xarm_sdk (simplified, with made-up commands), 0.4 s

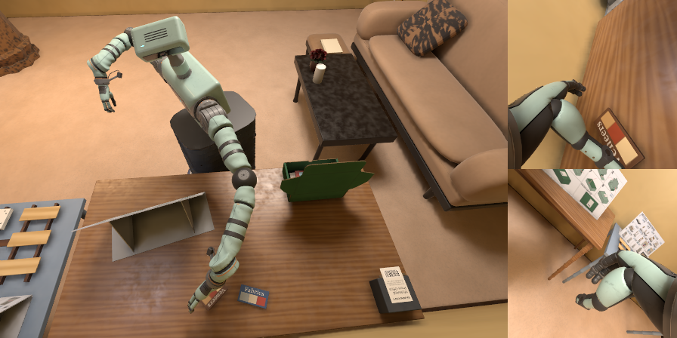R 406 -276 913, -1 0 -100, 57 82 0, 30, tips 13 18 105, 18 60 105, 3 61 105. L 451 736 829, 0 1 -100, -98 -18 0, 81, tips 13 28 93, 18 -106 93, 4 -107 94. Base. Camera 375 892 1769, -33 -43 -84, -81 59 2
right.set_servo_cartesian([405.6, -275.9, 913.1, -179.8, -0.3, 144.9])
right.set_gripper_position(313)
right.move_thumb(12.6, 17.9, 104.6)
right.move_index(17.7, 59.9, 105.3)
right.move_middle(3.3, 60.5, 105.1)
left.set_servo_cartesian([451.0, 736.5, 829.3, -179.9, 0.5, -79.9])
left.set_gripper_position(850)
left.move_thumb(12.9, 27.6, 92.6)
left.move_index(17.6, -106.2, 92.8)
left.move_middle(3.7, -106.6, 94.5)
base.move(0.0, 0.0, 0.0)

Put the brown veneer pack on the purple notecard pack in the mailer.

right.set_servo_cartesian([405.2, -276.0, 913.2, -179.9, -0.4, 145.0])
right.set_gripper_position(312)
right.move_thumb(12.7, 17.6, 103.9)
right.move_index(17.6, 59.5, 105.2)
right.move_middle(3.3, 60.1, 105.4)
left.set_servo_cartesian([445.5, 739.6, 820.2, -179.9, 0.5, -79.4])
left.move_thumb(12.9, 28.1, 92.3)
left.move_index(17.4, -106.3, 92.7)
left.move_middle(3.7, -106.7, 94.4)
base.move(0.1, 0.0, 0.0)
